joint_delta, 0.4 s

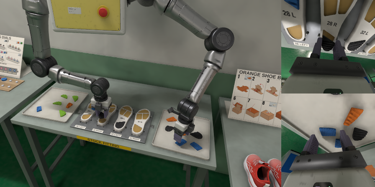R joints -25 64 -93 90 -50 -38 87, -189 -443 53, 0 0 -100, 73 -68 0, 64. L joints 1 12 -108 98 -3 -87 96, -68 -24 73, 0 0 -100, -21 -98 0, 35. Torso joints 630. Base. Camera -895 -210 767, 83 -2 -55, 1 -100 5

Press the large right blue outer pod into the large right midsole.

R506463510439493528513500 L495494505449498543499489 B500500500
